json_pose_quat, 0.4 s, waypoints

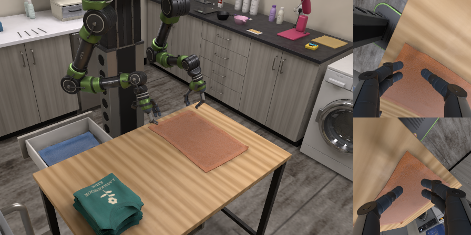R 288 -59 896, 12 48 -87, -69 67 27, 35, tips 0 -27 145, 12 25 147, -12 25 147. L 295 190 891, -4 -21 -98, 88 46 -13, 34, tips 0 26 145, 12 -25 147, -12 -26 146. Base. Camera 1386 -947 1851, -61 57 -56, 66 75 5
{"right": {"position": [0.288, -0.059, 0.896], "rotation": [0.145, -0.350, 0.902, 0.208], "gripper": 0.035, "thumb": [0.000, -0.027, 0.145], "index": [0.012, 0.025, 0.147], "middle": [-0.012, 0.025, 0.147]}, "left": {"position": [0.295, 0.190, 0.891], "rotation": [0.038, 0.510, 0.854, -0.098], "gripper": 0.034, "thumb": [0.000, 0.026, 0.145], "index": [0.012, -0.025, 0.147], "middle": [-0.012, -0.026, 0.146]}, "base": [0.000, 0.000, 0.000]}

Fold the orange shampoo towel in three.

{"right": {"position": [0.285, -0.053, 0.880], "rotation": [0.079, -0.551, 0.824, 0.102], "thumb": [0.000, -0.027, 0.146], "index": [0.012, 0.025, 0.146]}, "left": {"position": [0.291, 0.184, 0.877], "rotation": [0.022, 0.607, 0.793, -0.044], "thumb": [0.000, 0.027, 0.146]}}
